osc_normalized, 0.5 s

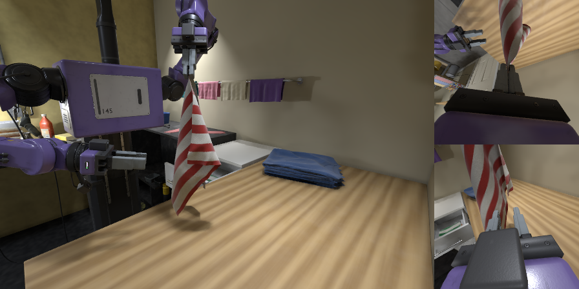R 426 -86 1057, 50 85 -15, 86 -51 0, 30. L 455 56 1279, 28 -31 -91, 74 68 0, 5. Base. Camera 900 -298 1230, -67 70 -26, 72 69 1

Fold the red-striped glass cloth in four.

[0.006, 0.160, 0.004, 0.039, -0.023, -0.227, 0.35, -0.025, 0.005, -0.004, -0.001, -0.013, 0.291, 1.00, 0.000, 0.000, 0.000]
